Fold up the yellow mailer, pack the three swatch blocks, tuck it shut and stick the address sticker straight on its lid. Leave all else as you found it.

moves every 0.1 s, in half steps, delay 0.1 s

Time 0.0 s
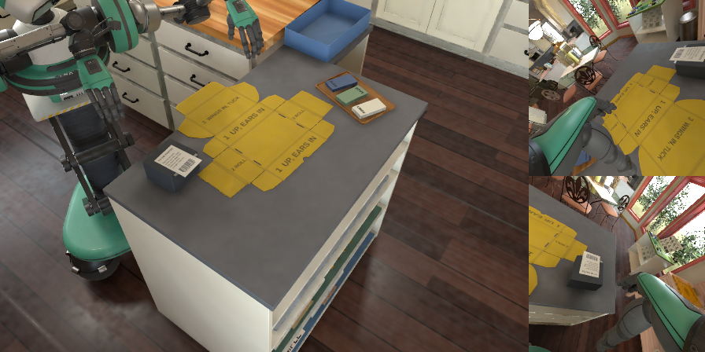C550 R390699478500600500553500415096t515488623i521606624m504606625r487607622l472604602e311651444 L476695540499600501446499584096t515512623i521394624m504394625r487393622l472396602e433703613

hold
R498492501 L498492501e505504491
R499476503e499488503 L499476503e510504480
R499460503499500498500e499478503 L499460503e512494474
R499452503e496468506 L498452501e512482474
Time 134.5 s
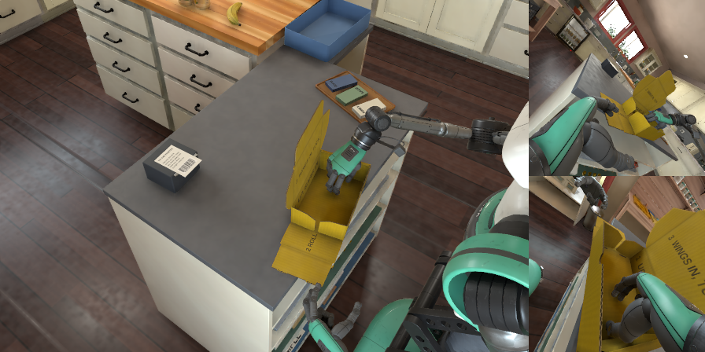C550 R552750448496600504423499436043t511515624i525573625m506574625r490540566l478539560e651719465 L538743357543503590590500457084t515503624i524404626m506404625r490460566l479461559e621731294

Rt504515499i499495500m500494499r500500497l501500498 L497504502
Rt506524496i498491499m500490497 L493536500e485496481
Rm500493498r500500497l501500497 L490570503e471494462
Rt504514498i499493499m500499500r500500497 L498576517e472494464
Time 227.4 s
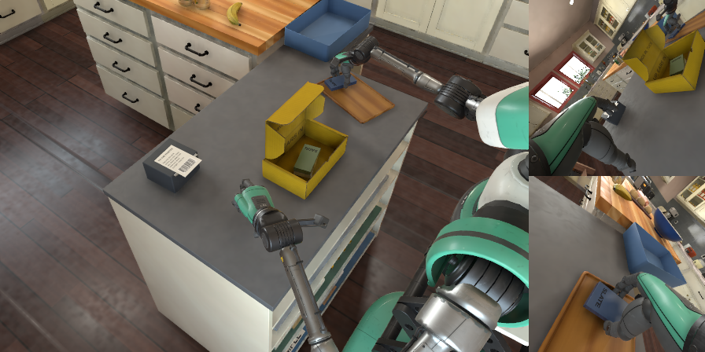C550 R565748570508600505457499590049t515514625i524579625m506578626r490540566l478539560e628697482 L489715397474592531523537410092t515507624i524400625m506400625r490460566l479460560e537703286

Rt501515499i500502500m500497499r500500497l501500497
Rt501519498i499500500m500494499
Rt501516498i499497500r500500497l501501497
Rt501515498i500493499m500490498r500500497l501501497
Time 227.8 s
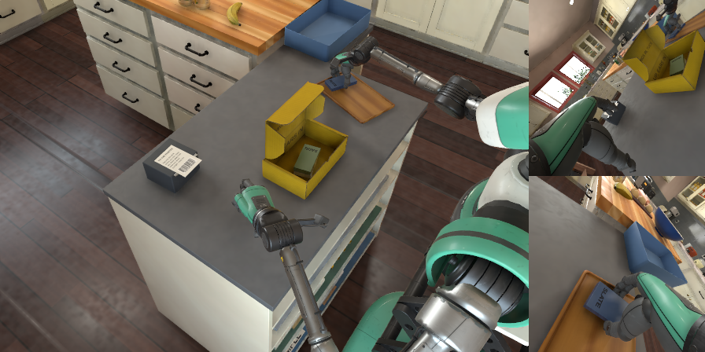C550 R566748570509600505457499590049t515515625i524580626m507579625r490540564l479539557e628697482 L489715397474592531523537410092t515507624i524400625m506400625r490460566l479460560e537703286

Ri500493499r500500497
Rr500500497l500500498
Rm499490498r500500497l500500498
hold
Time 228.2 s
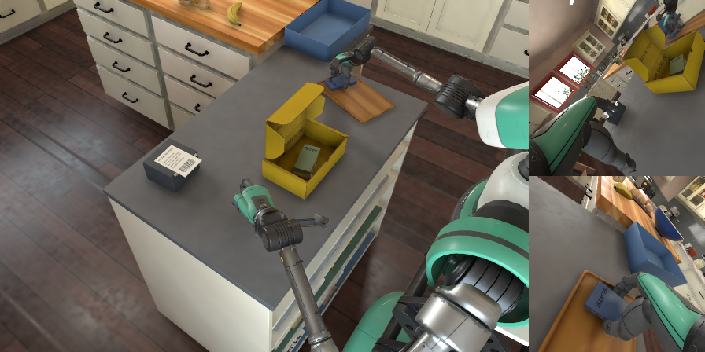C550 R566748570509600505458500591048t516516625i524579625m507578625r490540560l479540554e628697482 L489715397474592531523537410092t515507624i524400625m506400625r490460566l479460560e537703286

R500498500r500501498l500501498
R500490500
R500478500
R500462500r500501499l500501499
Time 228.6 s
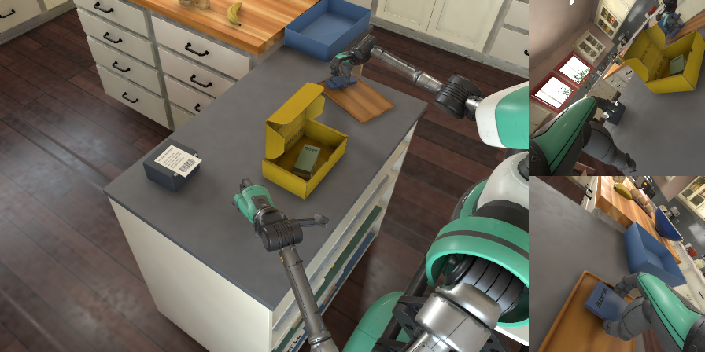C550 R566747570509600504457500591048t516515625i524579625m506578625r490541558l479541552e628697482 L489715397474592530523537410092t515507624i524400625m506400625r490460566l479460560e537703286

R500450500
R500464500
Rt500515498r499501499
hold
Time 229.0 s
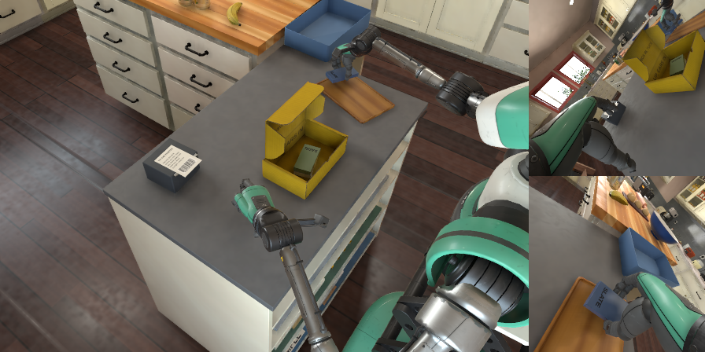C550 R566739570508600505458500591048t516515625i524579625m506578625r490541557l478542551e629695483 L489714397474592531523537410092t515507624i524400625m506400625r490460566l479460560e537703286

hold
R502492475500484500500
R504482448500470500500
R508480438500466500500
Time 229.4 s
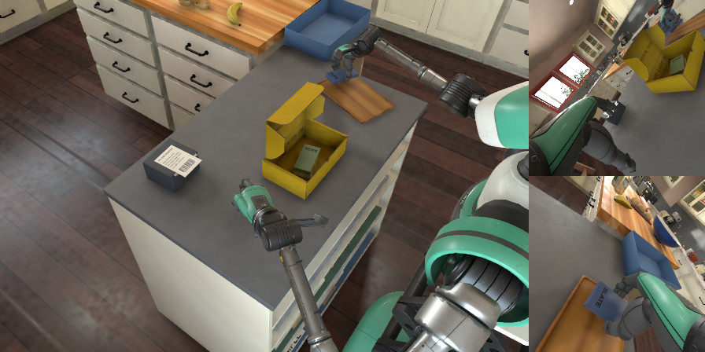C550 R565738566508600505451500587048t516515625i524579625m506578625r490542556l478542551e632697483 L489715397474592530523537410092t515507624i524400625m506400625r490460566l479460560e537703286

R508480438498464499500
R505480439498464499500e557510504
R503480441497464501500
R503480439497464501500
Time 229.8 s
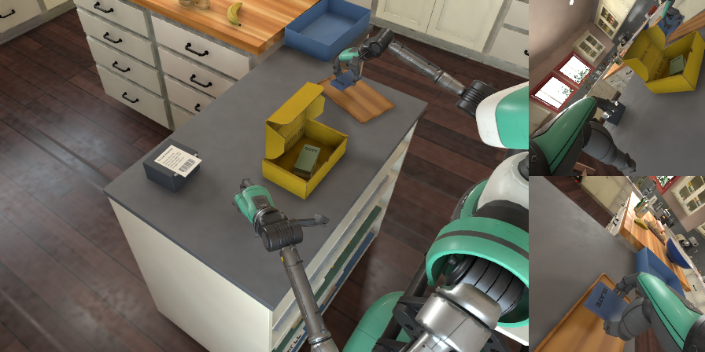C550 R567734553507599508430500571048t516515625i524579625m506578625r490542556l478542551e646702484 L489715397474592531523537410092t515507624i524400625m506400625r490460566l479460560e537703286

R505480439498464499500t499515498r500501500
R505480439498464499500
R505480439498464499500
R505480439500464500500
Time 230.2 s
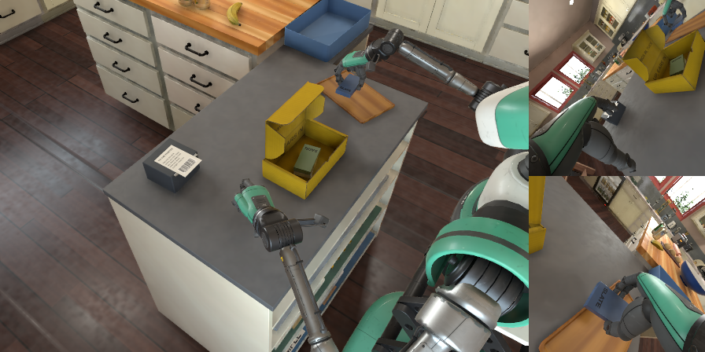C550 R567730540505599509413500550048t515515625i524579625m506578625r490543556l478542551e655703484 L489715397474592531523537410092t515507624i524400625m506400625r490460566l479460560e537703287

R505480439499464502500
R506480438497464501500
R504480437498464499500
R500480426498464499500
